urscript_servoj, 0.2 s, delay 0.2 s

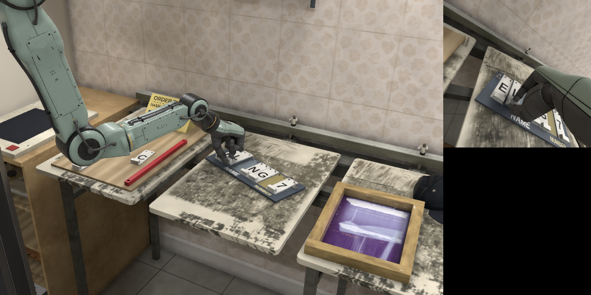R joints -29 6 91 0 -55 1, 550 288 41, 9 4 -99, 88 47 10, 0, tips 20 42 148, 22 69 150, 8 54 77, -14 51 68. Torso joints 726. Base. Camera 294 -1087 800, 15 87 -46, 99 -16 1
servoj([-0.5016, 0.1021, 1.5906, -0.0076, -0.9600, 0.0166])
rq_move(255)
set_thumb([0.020, 0.042, 0.148])
set_index([0.022, 0.069, 0.150])
set_middle([0.008, 0.054, 0.077])
set_ring([-0.014, 0.051, 0.068])
set_torso([0.726])
set_base([0.000, 0.000, 0.0000])

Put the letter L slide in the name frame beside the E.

servoj([-0.5022, 0.1018, 1.5671, -0.0080, -0.9362, 0.0180])
set_thumb([0.020, 0.049, 0.146])
set_index([0.022, 0.062, 0.148])
